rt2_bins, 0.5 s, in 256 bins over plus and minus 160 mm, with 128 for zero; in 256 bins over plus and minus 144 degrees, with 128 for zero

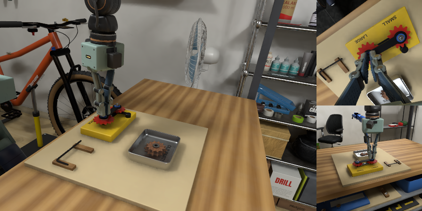R 514 94 90, 0 0 -100, 28 96 0, 6. Base. Camera 825 -412 372, -26 88 -41, 94 33 10

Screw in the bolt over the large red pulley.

0 128 127 128 128 128 71 255 128 128 128
